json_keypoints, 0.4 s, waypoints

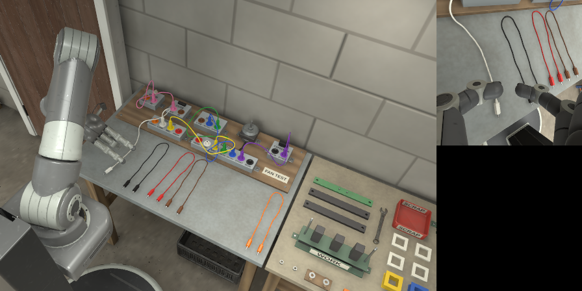R 482 175 118, 35 -49 -80, -38 -85 36, 17, tips 0 -21 158, 30 121 160, 0 19 160, -30 124 157. Base. Camera -219 -559 1289, 59 25 -77, 46 -89 6
{"arm": {"points": [440.5, 234.2, 213.9, 489.0, 191.0, 111.3, 474.8, 159.5, 124.5], "thumb": [0.0, -21.3, 157.9], "index": [30.3, 121.1, 160.2], "middle": [0.0, 19.0, 160.1], "ring": [-30.3, 124.4, 156.8]}, "base": [0.0, 0.0, 0.000]}

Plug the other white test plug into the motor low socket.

{"arm": {"points": [433.7, 201.1, 183.1, 441.1, 198.6, 61.9, 433.3, 163.3, 67.7], "thumb": [0.0, -21.6, 157.7], "index": [30.3, 125.8, 156.2], "middle": [0.0, 19.3, 160.1], "ring": [-30.3, 124.1, 157.2]}}
